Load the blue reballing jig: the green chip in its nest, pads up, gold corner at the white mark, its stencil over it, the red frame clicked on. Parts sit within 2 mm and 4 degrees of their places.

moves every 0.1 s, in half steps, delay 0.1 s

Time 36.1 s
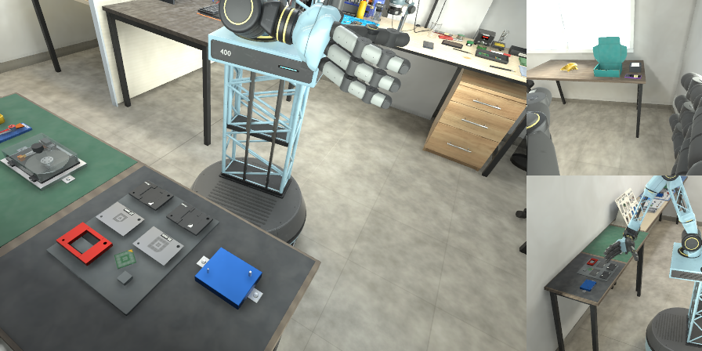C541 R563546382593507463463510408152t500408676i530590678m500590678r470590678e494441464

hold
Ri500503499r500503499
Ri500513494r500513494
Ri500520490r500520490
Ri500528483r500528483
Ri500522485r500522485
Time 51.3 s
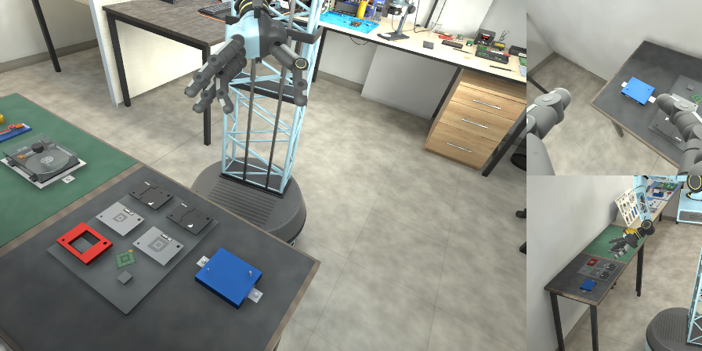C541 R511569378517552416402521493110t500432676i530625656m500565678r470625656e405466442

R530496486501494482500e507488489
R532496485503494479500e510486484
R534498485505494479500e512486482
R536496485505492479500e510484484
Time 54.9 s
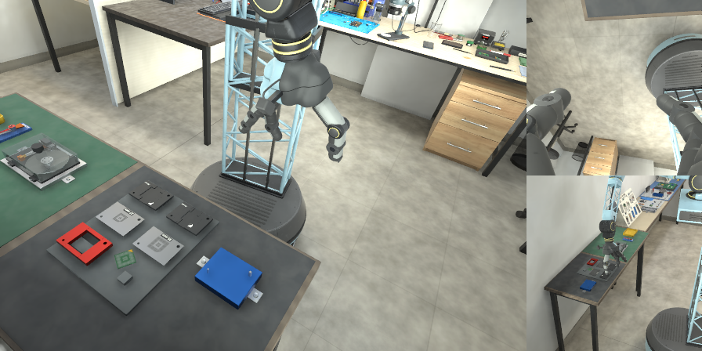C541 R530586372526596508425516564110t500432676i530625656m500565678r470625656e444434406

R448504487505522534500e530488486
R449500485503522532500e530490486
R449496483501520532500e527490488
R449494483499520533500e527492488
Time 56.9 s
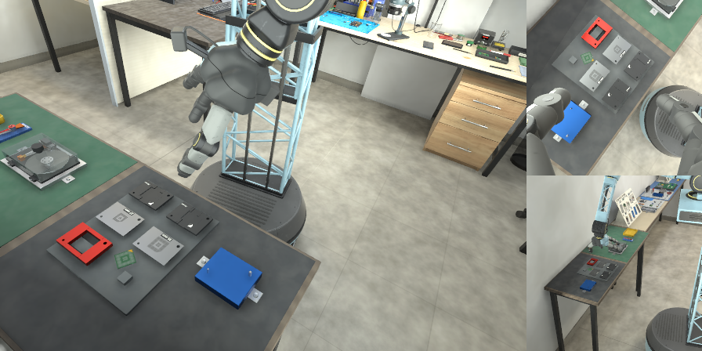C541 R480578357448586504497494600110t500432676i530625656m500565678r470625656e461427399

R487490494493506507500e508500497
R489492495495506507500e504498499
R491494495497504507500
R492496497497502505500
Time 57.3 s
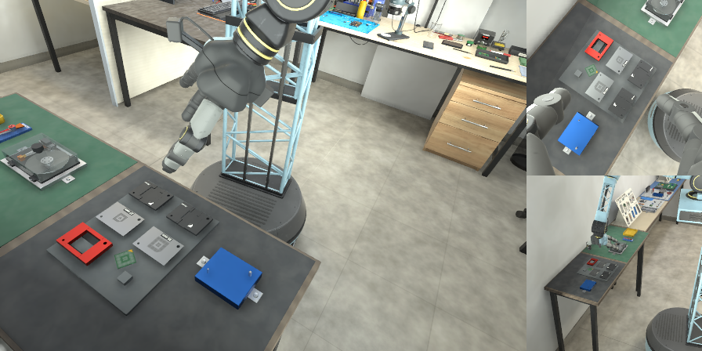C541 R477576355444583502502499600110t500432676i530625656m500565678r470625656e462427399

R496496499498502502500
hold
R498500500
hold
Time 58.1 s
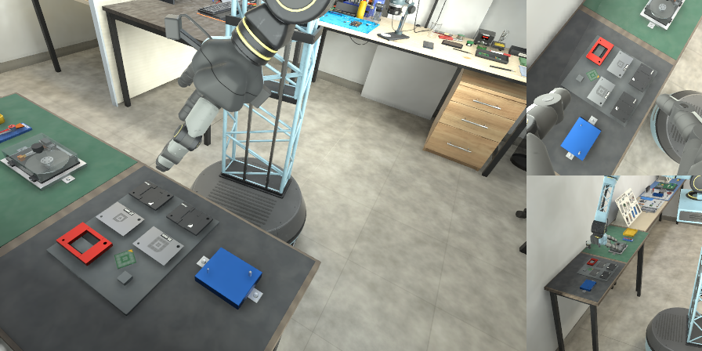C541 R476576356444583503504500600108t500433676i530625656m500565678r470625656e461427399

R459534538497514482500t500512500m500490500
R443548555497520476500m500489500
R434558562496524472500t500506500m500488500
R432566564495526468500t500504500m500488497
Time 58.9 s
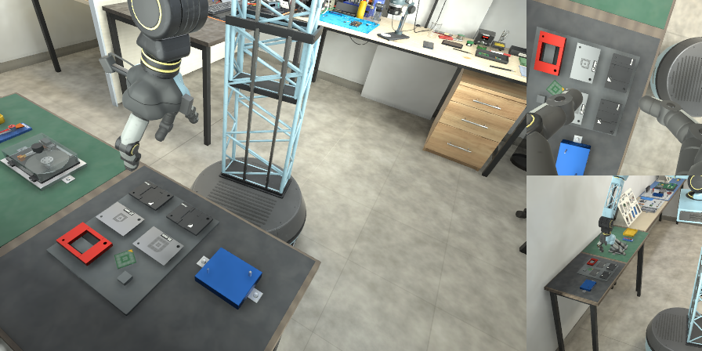C541 R454604378481598508537500593066t500450675i530625656m500540670r470625656e422442422

R478606519488522475500t500507497i500499501m500493496r500499501
R488604512489520479500t500516500i500495505m500478492r500495505
R495588505490514483500t500501497i500500501m500501500r500500501
R498570500492508489500t500505496i500499501m500497499r500499501
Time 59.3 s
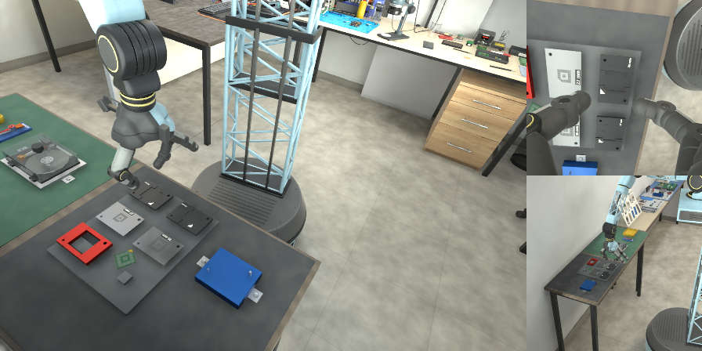C541 R451624380496600503550499587042t500462671i530623658m500527664r470623658e414457430

R500548500495504495500t500496496i500502498m500507496r500502498
R502528500498502498500t500498493m500505498
R500512500t500495498m500508503
hold
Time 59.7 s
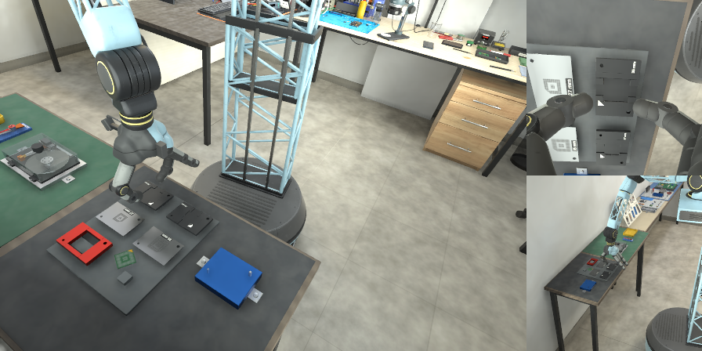C541 R451633380500600500553500585050t500462663i530622659m500535664r470622659e413468433

Ri500503497r500503497
Rt500499501m500501501
Rr500504497
R500502500i500504496
R500506502r500502498
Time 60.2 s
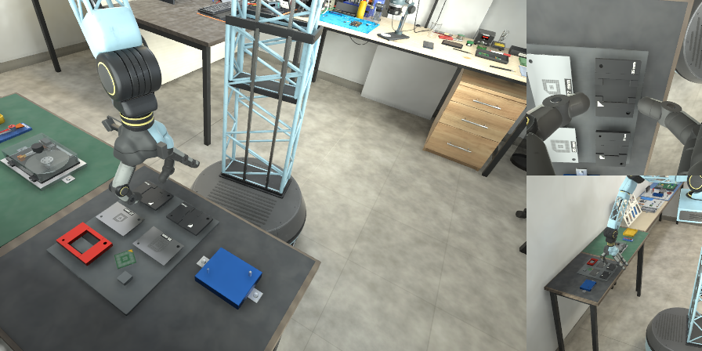C541 R451633380500600500552500585057t500459665i530622660m500539667r470622659e413468433

R498512502
R498516502500502500500
R498518502
R498518502
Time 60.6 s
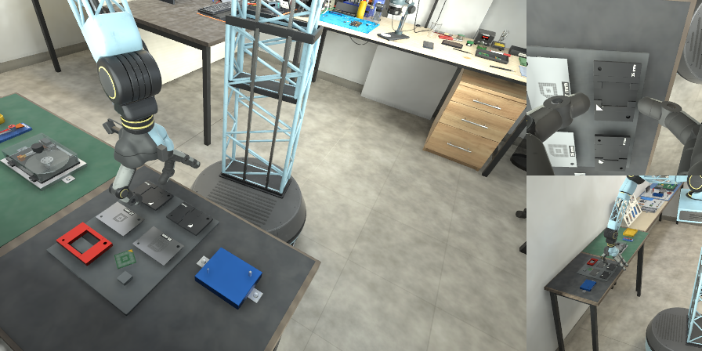C541 R450636381500600500553500585057t500459665i530622660m500539667r470625657e413471433

R500516502
R500512502
R500508500
hold
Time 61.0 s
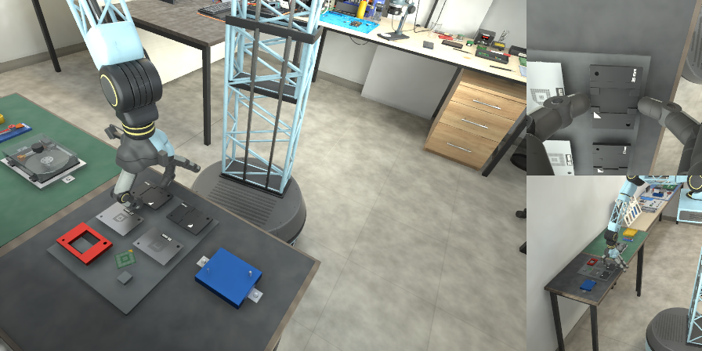C541 R450639381500600500553500585057t500459665i530622660m500539667r470625657e414473433

hold
R500500500
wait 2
Rt500502497i500503497m500498497
Rt500505493m500495493
Rt500508494m500492494
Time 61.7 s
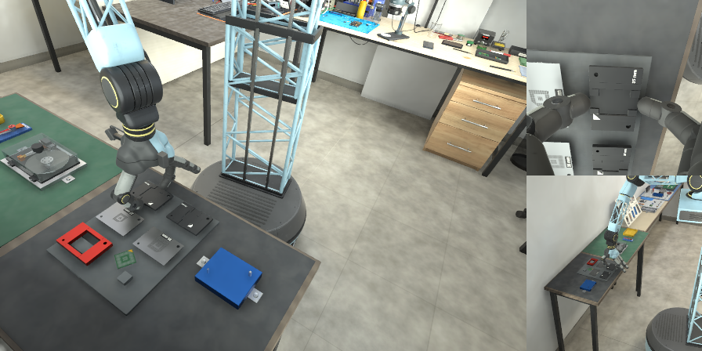C541 R450639381500600500553500585053t500461662i530621660m500537664r470625657e414474433

Rt500505499m500500501
Rt500499504i500502498m500499503r500497503
Rt500498504i500497502m500497502r500493506
Rt500499503i500495504m500495498r500493506
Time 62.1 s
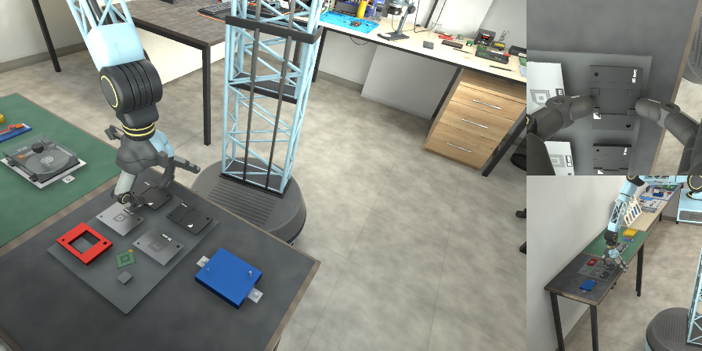C541 R450639381500600500553500585048t500464661i530619662m500535664r470622659e414473433

Rt500501500i500495504r500492506
Rt500502499i500497502r500492506
Rr500492506
R500502500m500497499r500492505
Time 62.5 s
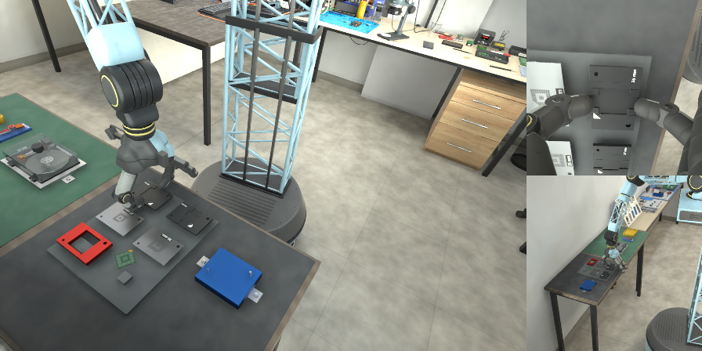C541 R450639381500600500553500585047t500463661i530609669m500534662r470613667e414473433

R500500500i500502499r500494504
R500498500t500502499m500497498r500495503
R500496500r500495503
R500494500t500502498
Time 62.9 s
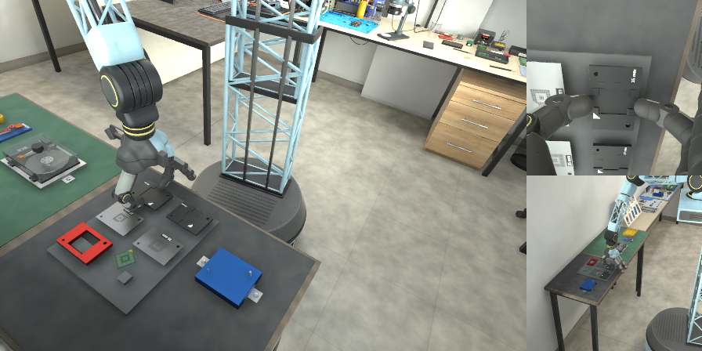C541 R450639381500600500553500585047t500463661i530611669m500534662r470606671e414473433

R500494500
R500492500r500498501
R500486500t500503499r500498501
R500480502
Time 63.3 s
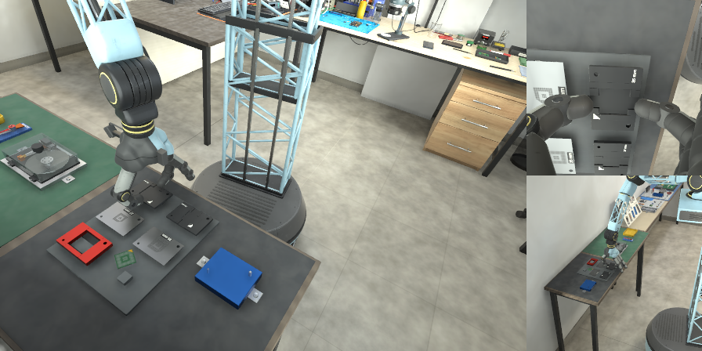C541 R450637381500600500553500585048t500463660i530611668m500534662r470602673e413471433

R500476502
R500474500
R500482500
hold
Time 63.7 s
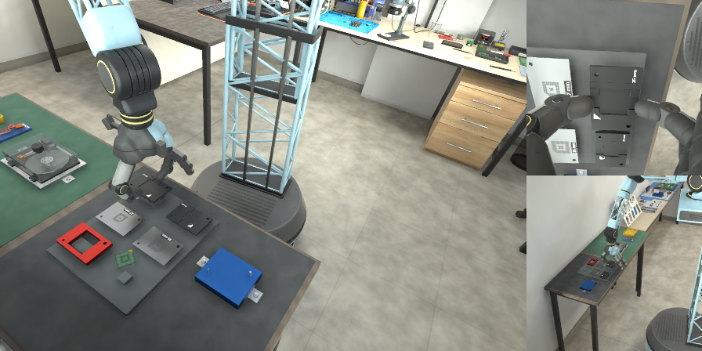C541 R450632381500600500553500585048t500464660i530611668m500534662r470602673e412467433

R500500500
hold
R502498500
R502486498
R507474493
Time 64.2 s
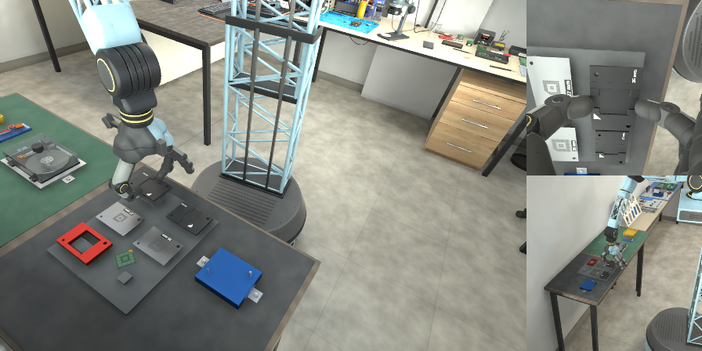C541 R451631381500600500553500585048t500464660i530611668m500534662r470602673e412466433

R528466472e507484489
R552466450e521490475
R567474434e540500456
R574486427
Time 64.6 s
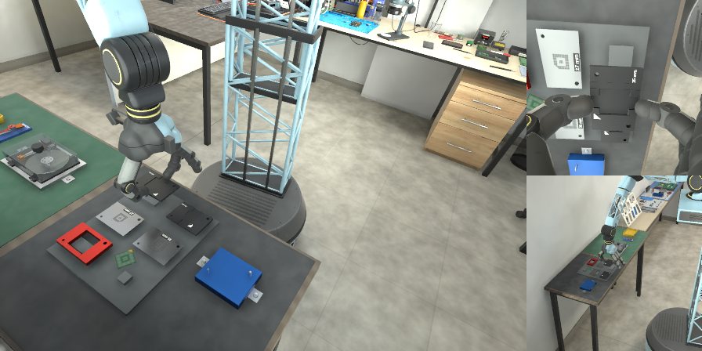C541 R460624371500600500553500585048t500464660i530611668m500534662r470602673e417464428

R578496426
R576498425500498498500
R574500425
R576500427
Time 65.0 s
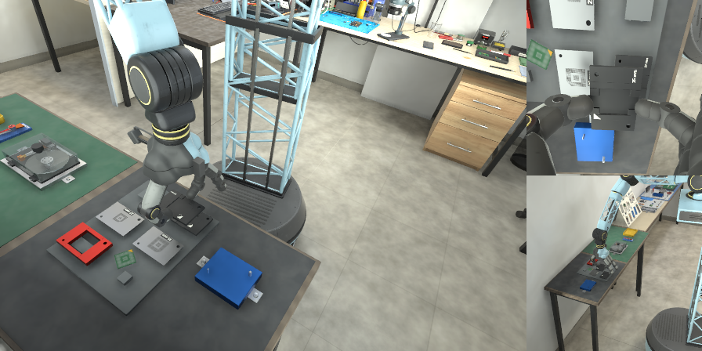C541 R476623355501600501553499585048t500464660i530611668m500534662r470602673e429469417

R578500424
R576502425
R573510429
R567516434
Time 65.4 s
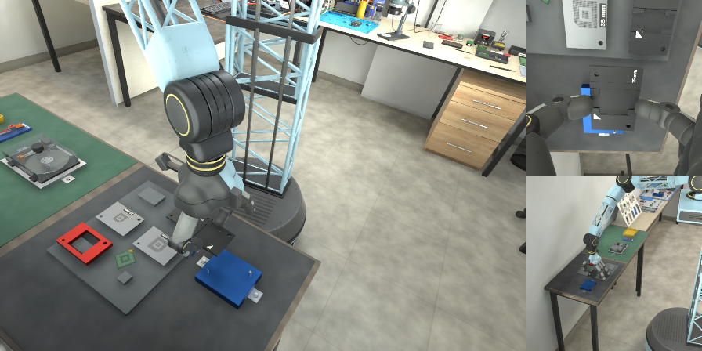C541 R493624339501600501552499585048t500464660i530611668m500534662r470602673e444476407

R553526448
R535534465
R518530481
R503522495
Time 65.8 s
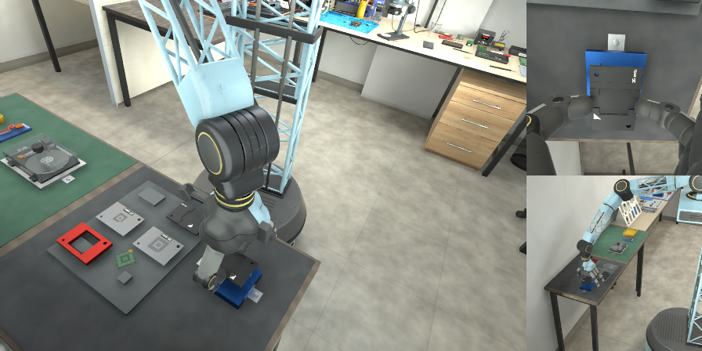C541 R502631330501600501553498585048t500464660i530611668m500534662r470602673e456485403

R498512500
hold
hold
hold
R498500500502500502500
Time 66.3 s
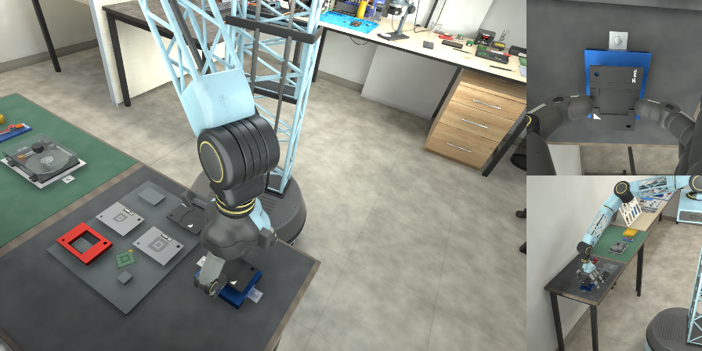C541 R501632330501600500552499585048t500464660i530611668m500534662r470602673e456486403

R496502503
R498504502502500502500
R498506502
R498508500
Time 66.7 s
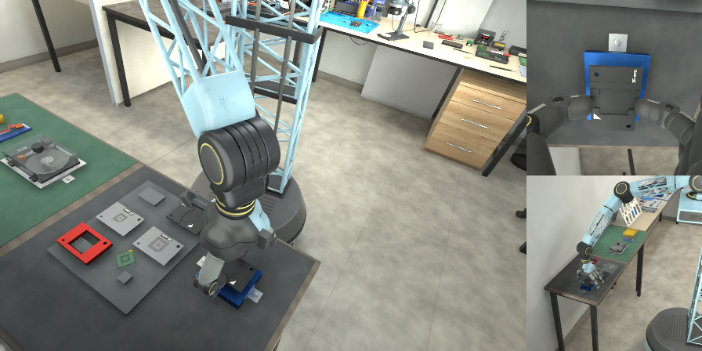C541 R501633330500600502552498585048t500464660i530611668m500534662r470602673e457487403

R498510500
R500510500
R500510500
R500512500
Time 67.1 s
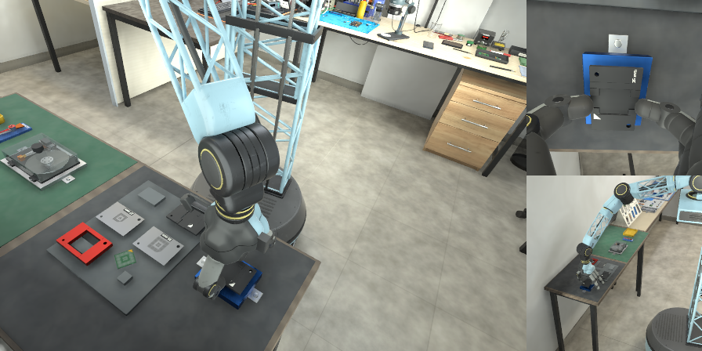C541 R501635330500600502552498585048t500464660i530611668m500535661r470602673e458488403

R500516500
R500518500
R500520502
R500520502t500501501m500493499r500498500
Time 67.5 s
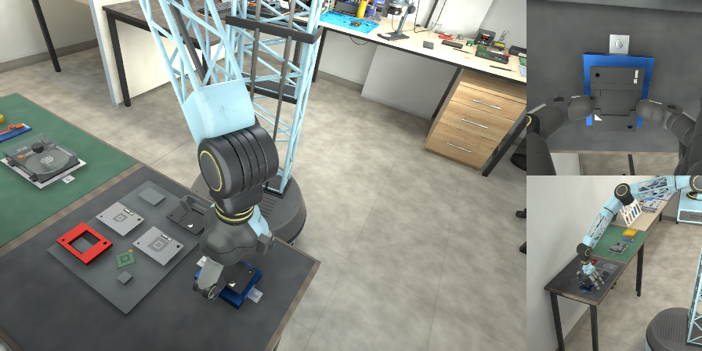C541 R501636330500600502552498585048t500465659i530611668m500536661r470602673e459490403

R500514502t500501500m500493498
Rr500499500
hold
hold
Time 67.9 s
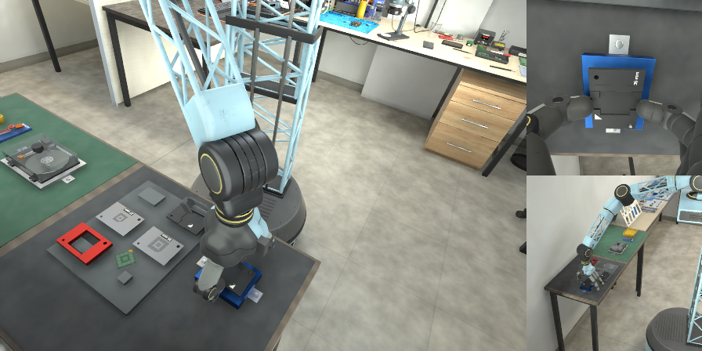C541 R501637330500600502552499585049t500464658i530611668m500536659r470600673e459490403

R500508500
R500506500
R500498500
R500492500
R500486500
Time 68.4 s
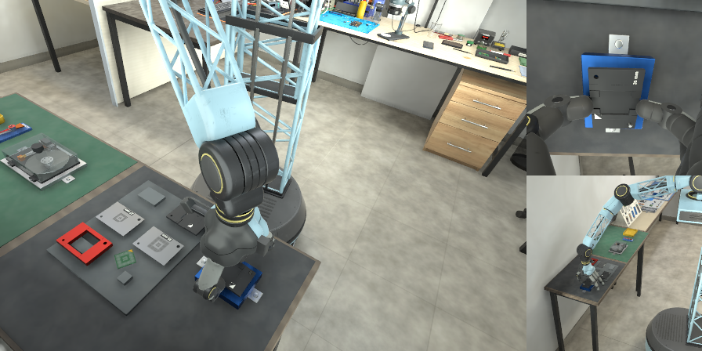C541 R501636330500600502552498585048t500464659i530611668m500535660r470600673e459489403

R500480500t500503499
R500482500t500502498m500496499
R500488500t500502498m500497500
R498492500t500500499i500514489m500499502r500525483
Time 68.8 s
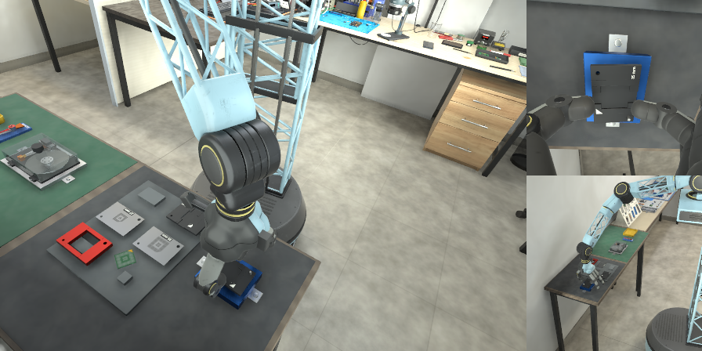C541 R501633330500600502552499585039t500466657i530611668m500529658r470600673e457486403

Rt500503501
R500498502t500502500i500510491m500499500r500519487
Rt500502500i500505495m500499500r500507494
hold
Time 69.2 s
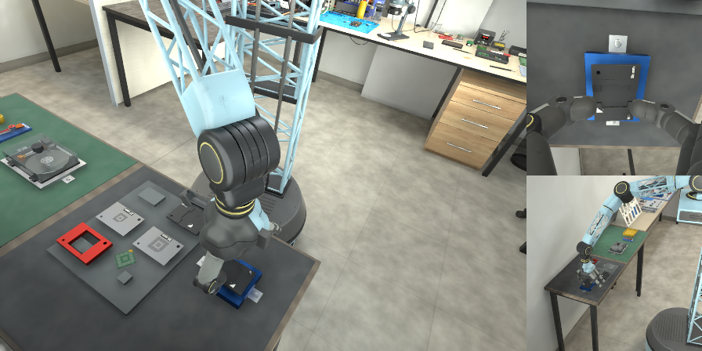C541 R501632331500600502553498585037t500468658i530620661m500528660r470625657e457486403

Rt500502500i500503497m500497500r500499501
R498496502498500500500t500499505i500503497m500501504
R498494502496500499500t500491514i500503497m500511513r500504496
R497494505t500483517i500503497m500519516r500502498
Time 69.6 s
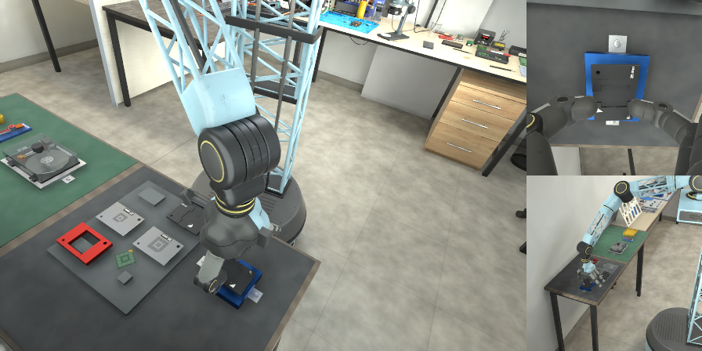C541 R501632331500600501552500585041t500466663i530618663m500530665r470623658e456485403

R495494505i500503497m500518513r500502498
R493494507i500503497r500503497
R489496508t500496502
R487498510i500505496
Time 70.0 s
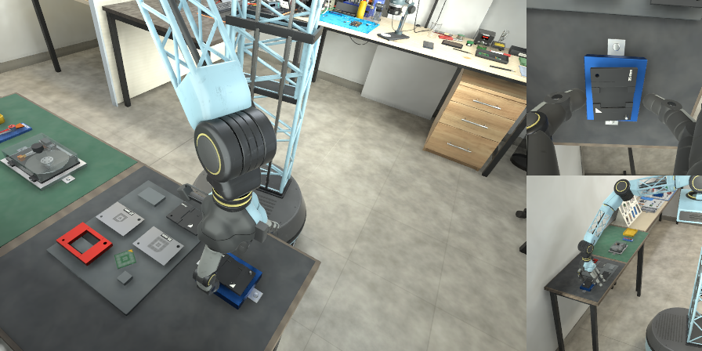C541 R499631332500600500552500585075t500450677i530616665m500548678r470622659e453483404

R487500510t500499499
R491502509
R493502507i500505496
R493502507i500505496
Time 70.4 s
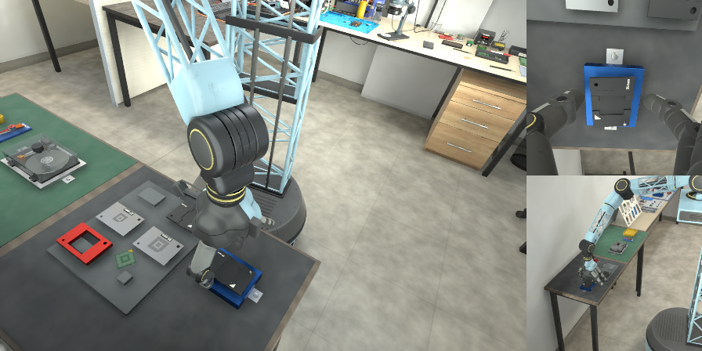C541 R497631334500600500552500585075t500450676i530621660m500548678r470622659e451482405

R495504505
R496506503
R500506500i500502498
R500506500
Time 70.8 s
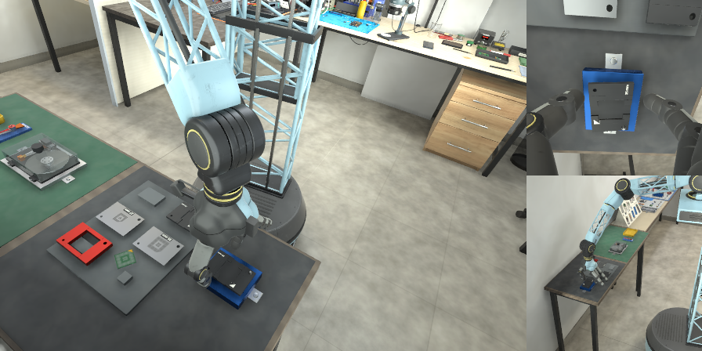C541 R496632335500600500552500585075t500450676i530623659m500548678r470622659e451483405

R500506500
hold
hold
hold
R500496502
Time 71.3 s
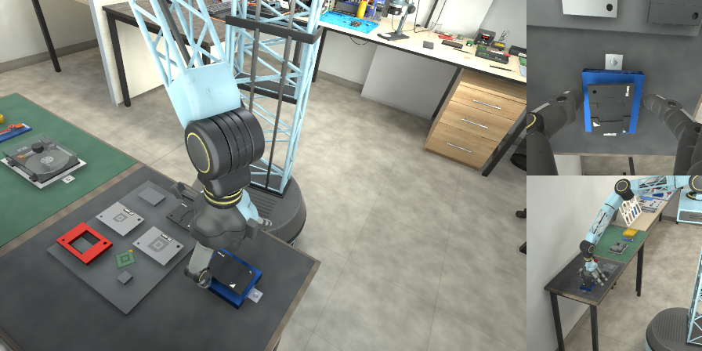C541 R496633335500600500552500585075t500450676i530623659m500548678r470622659e451484405

R503494504
R503494506
R503496506
R503498506
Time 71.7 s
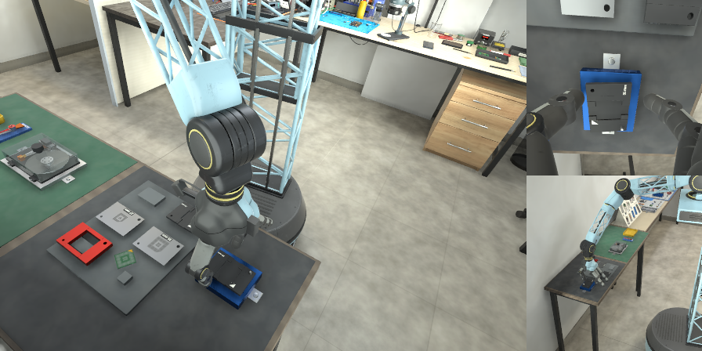C541 R497632336500600500553500585075t500450676i530623659m500548678r470622659e451482405

hold
R503500504
hold
R502500502
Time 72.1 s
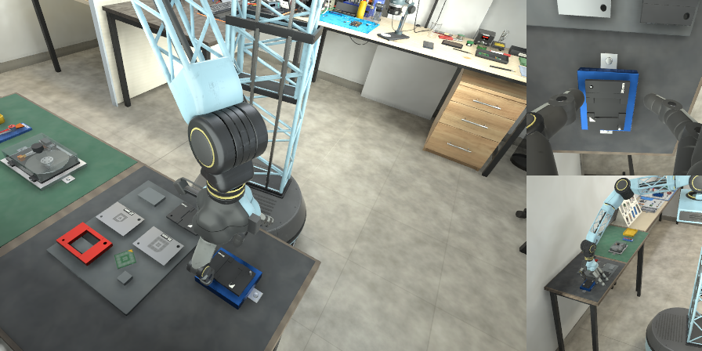C541 R497632336500600500552500585075t500450676i530623659m500548678r470622659e450482405

R500500502
R501500504
hold
R502500502
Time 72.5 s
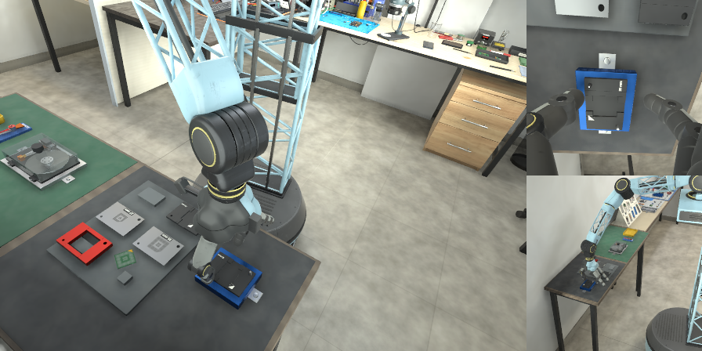C541 R497632337500600500552500585075t500450676i530623659m500548678r470622659e450482405

R502502502
hold
hold
hold
R500492500t500503497i500502498m500497498r500503498
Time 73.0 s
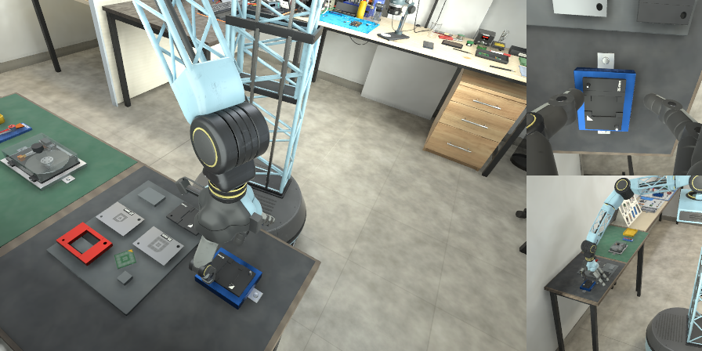C541 R498632337500600500552500585075t500450676i530623659m500548678r470622659e451482405

R498482500t500505495m500495496
R488472502500506500500t500505494m500495494
R478466501500514500500t500505493m500495493
R464468499500532500500t500505492m500496492
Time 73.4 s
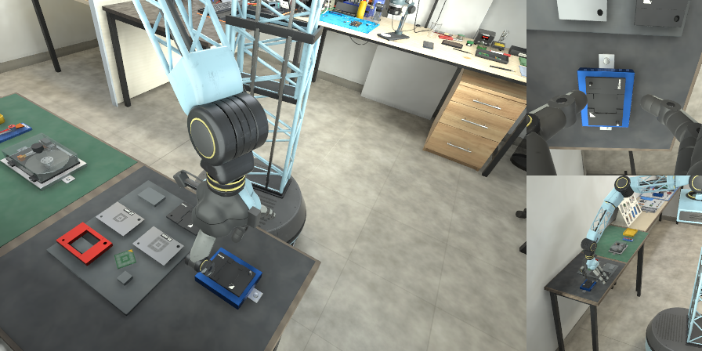C541 R495627337500600500557500582063t500456670i530622659m500542672r470624657e447477406

R454476503500548500500t500506497i500502498m500494499r500499501
R448484501500560500500t500515497i500499500m500479495r500494505
R446490502500568500500t500500499i500503497m500500498r500501500
R444494502500570500500t500503500i500503497m500494497r500499501
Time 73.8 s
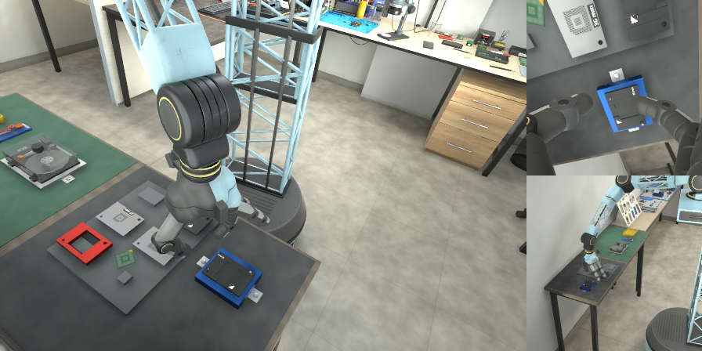C541 R486623337500600500583500557041t500465666i530619662m500529668r470622659e443473408

R444496502502568500500t500509498i500501499m500486492r500495504
R446498502502568500500t500496500i500505496m500504500r500502499
R446500502500570500500t500493499m500511501
R446500502500570502500i500505496
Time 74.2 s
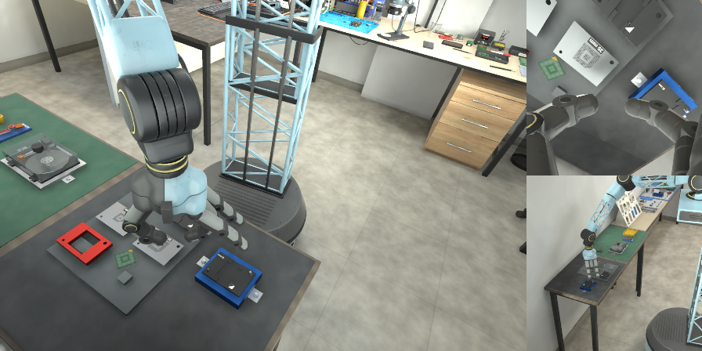C541 R474622338501600500600499507036t500467664i530619662m500527664r470621660e437472411

R446502502500568502500i500504496
R446506502500568500500
R446508502500568500500
R448512503500568500500
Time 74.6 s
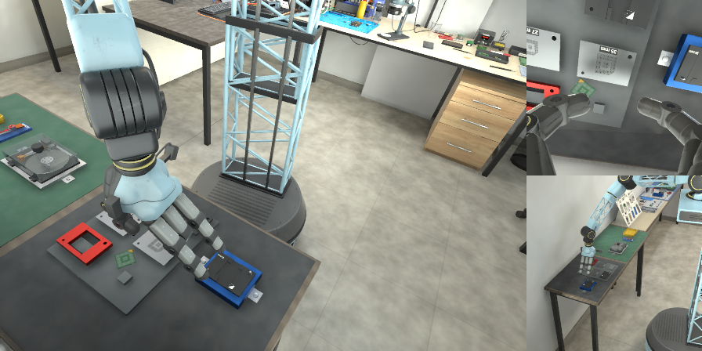C541 R460623338501600500586499450055t500459664i530624657m500538666r470624657e433472414

R450518503500564500500
R456526502500554500500
R466532501498542500500
R480534501498530502500
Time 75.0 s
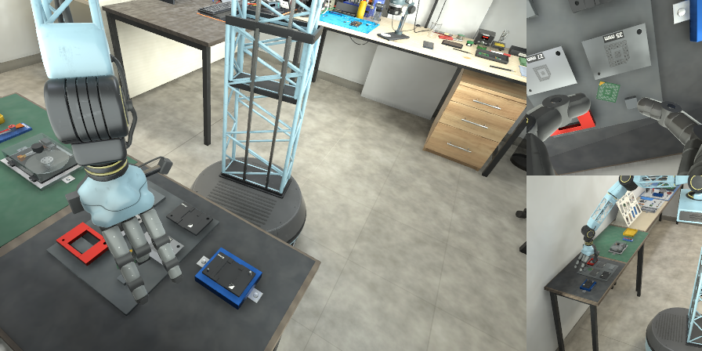C541 R451629339501600500558499419056t500459664i530625657m500538666r470624657e431476416

R492532501500518502500
R498522500
R498514500500502500500
hold
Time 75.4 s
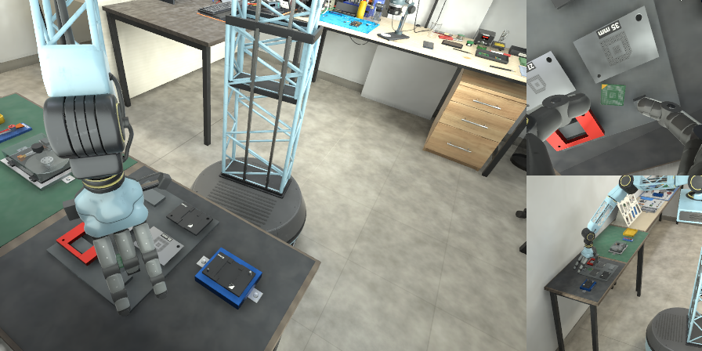C541 R450634339501600500551500414056t500459664i530625657m500538666r470624657e433480416

hold
hold
hold
R500500500t500502497m500498497
R500502500t500506494m500495494
